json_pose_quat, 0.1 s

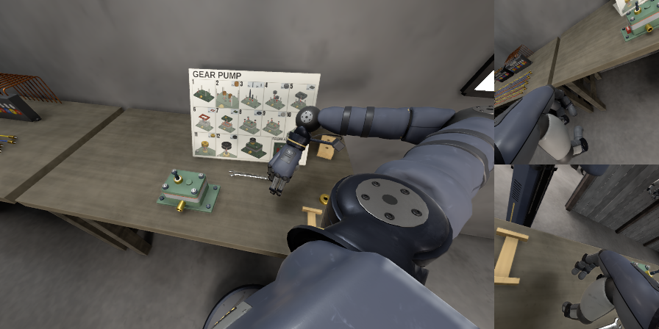R 276 -361 946, 0 2 -100, -15 99 2, 48, tips 15 15 124, 24 78 125, 6 79 126, -10 40 66, -22 39 59. L 401 399 1099, 0 0 -100, -87 50 0, 9, tips 18 -30 107, 18 -64 108, 6 -43 74, -10 -40 66, -22 -39 60. Base. Head -42 48. Camera 109 -53 1418, 50 -45 -74, -67 -74 0
{"right": {"position": [0.276, -0.361, 0.946], "rotation": [0.001, -0.073, 0.997, 0.009], "gripper": 0.048, "thumb": [0.015, 0.015, 0.124], "index": [0.024, 0.078, 0.125], "middle": [0.006, 0.079, 0.126], "ring": [-0.010, 0.040, 0.066], "little": [-0.022, 0.039, 0.059]}, "left": {"position": [0.401, 0.399, 1.099], "rotation": [0.000, 0.500, -0.866, -0.002], "gripper": 0.009, "thumb": [0.018, -0.030, 0.107], "index": [0.018, -0.064, 0.108], "middle": [0.006, -0.043, 0.074], "ring": [-0.010, -0.040, 0.066], "little": [-0.022, -0.039, 0.060]}, "base": [0.000, 0.000, 0.000], "head": [-0.732, 0.838]}

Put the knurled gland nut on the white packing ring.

{"right": {"position": [0.239, -0.400, 0.944], "rotation": [-0.002, -0.052, 0.999, 0.006], "ring": [-0.010, 0.041, 0.066], "little": [-0.021, 0.039, 0.059]}, "left": {"position": [0.401, 0.400, 1.099], "thumb": [0.017, -0.030, 0.107], "index": [0.017, -0.064, 0.107], "middle": [0.007, -0.043, 0.075], "little": [-0.021, -0.039, 0.060]}}
